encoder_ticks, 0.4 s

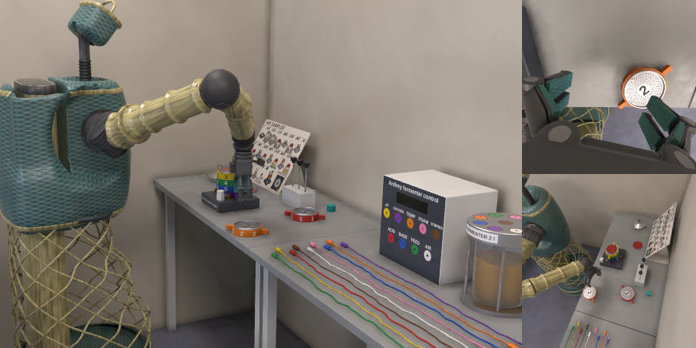R joints 142 60 27 133 -82 -63 77, 527 -316 110, 0 1 -100, -34 -94 -1, 112. Torso joints 570. Base. Camera -618 -2488 780, 48 85 -23, 87 -49 2
3660,2732,2353,3563,1112,1334,2929,112,570,0,0,2048

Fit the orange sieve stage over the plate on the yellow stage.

3716,2844,2255,3560,1038,1293,2858,112,571,0,0,2048
